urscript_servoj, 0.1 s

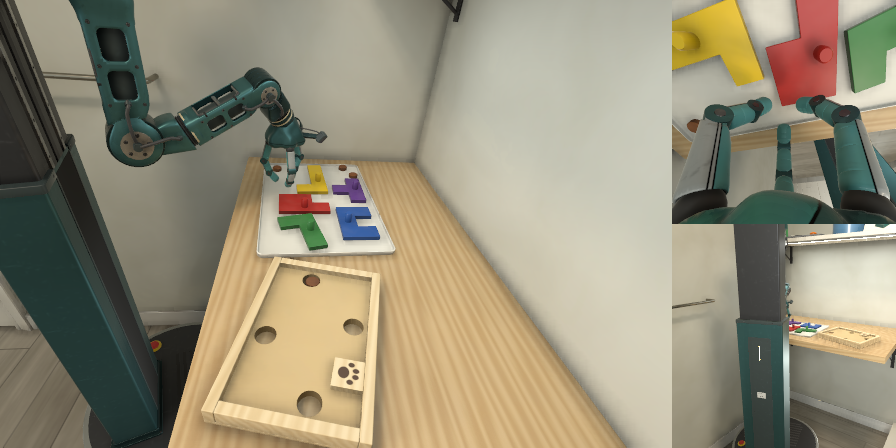R joints -7 -10 125 15 -78 158, 368 63 929, 0 -1 -100, -86 -51 0, 34, tips 0 -25 153, 22 13 153, -21 12 153. Torso joints 788. Base. Camera 142 -694 1319, 38 74 -56, 91 -41 9
servoj([-0.1260, -0.1676, 2.1806, 0.2569, -1.3663, 2.7647])
rq_move(197)
set_thumb([0.000, -0.025, 0.153])
set_index([0.022, 0.013, 0.153])
set_middle([-0.021, 0.012, 0.153])
set_torso([0.788])
set_base([0.000, 0.000, 0.0000])

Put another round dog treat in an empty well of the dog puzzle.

servoj([-0.3123, -0.1033, 2.1174, 0.2017, -1.3423, 2.8567])
set_middle([-0.022, 0.012, 0.153])
set_base([0.000, 0.000, -0.0003])
